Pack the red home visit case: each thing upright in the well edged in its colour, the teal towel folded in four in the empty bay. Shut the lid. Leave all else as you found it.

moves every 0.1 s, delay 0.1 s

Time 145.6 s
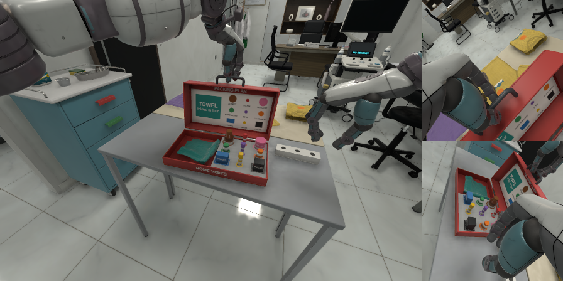C535 R572557336500600500428500570027t521534653i530581654m506581654e674535248 L517542413500600500444500417008t522455653i530422655m506431655e421504313 E494536

L492495474505500496500t499500500m500501499e464492486
L487494459509500494500t500498499i500503499m500503498
L483495449510500493500t500495498i500505499
L482500444511500491500t501492497i500506498m501505498
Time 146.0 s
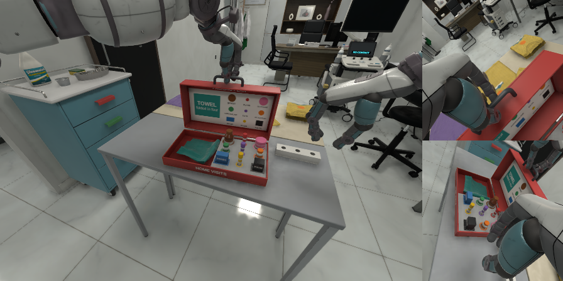C535 R572557336500600500428500570027t521534653i530581654m506581654e674535247 L514540402505599509444511418006t521454653i530422654m505432655e408502307 E494536

L483505445511500491500m501504499e441506469
L483511446510500491500e446510469
L484515446510501492500e450517470
L484521448510501492500t500493498e453527472
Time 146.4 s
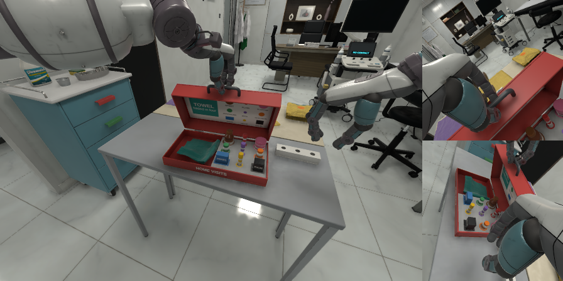C535 R572557336500600500428500570027t521534653i530581654m506581654e674535247 L508543380516595525447530421004t522453652i530424654m506433655e385504295 E494536

L485526450510501492500e457535474
Re500499499 L485530453510500492500e462543476
L486535456511500492500e467550477
L487539460511500492500
